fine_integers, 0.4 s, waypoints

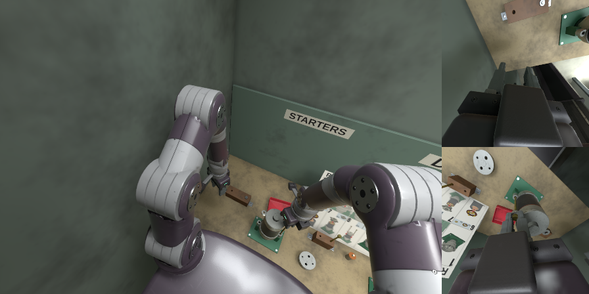R 335 -79 226, 1 0 -100, -69 73 -1, 12. L 337 230 222, -1 0 -100, -43 -90 0, 42. Base. Camera 11 38 931, 57 32 -75, 48 -88 0
33536,-7883,22581,-11536,29094,-34,1202,33695,23029,22200,30622,-6919,-120,4172,0,0,0

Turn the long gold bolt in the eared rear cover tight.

33503,-7795,22613,-11537,29105,-29,2253,33671,23079,22198,30619,-6919,-115,4172,14,1,0
